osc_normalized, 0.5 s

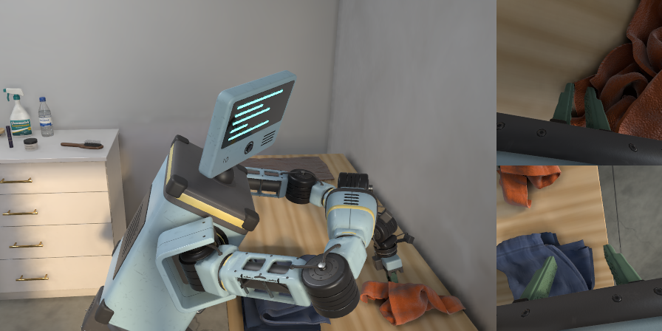R 442 -196 1062, 5 -1 -100, 0 -100 1, 69. L 662 -8 836, 27 -8 -96, 1 -100 8, 17. Base. Camera 63 -1242 1772, 10 92 -38, 99 -10 1

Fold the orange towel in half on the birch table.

[0.000, 0.000, 0.000, 0.000, 0.000, 0.000, -0.27, -0.002, -0.044, 0.002, -0.120, -0.005, -0.001, 0.98, 0.000, 0.000, 0.000]
